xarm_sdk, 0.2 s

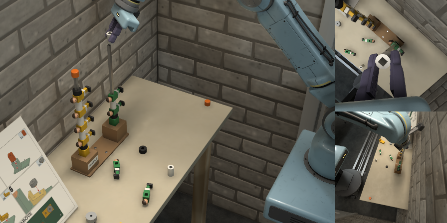R 717 95 366, 33 41 -85, 78 -62 1, 17. Camera -48 1195 1150, 37 -69 -62, -88 -47 1
arm.set_servo_cartesian([717.5, 95.3, 366.3, 179.5, -31.9, 51.7])
arm.set_gripper_position(206)

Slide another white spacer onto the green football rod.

arm.set_servo_cartesian([720.0, 98.9, 364.1, 179.4, -32.0, 51.7])
arm.set_gripper_position(106)
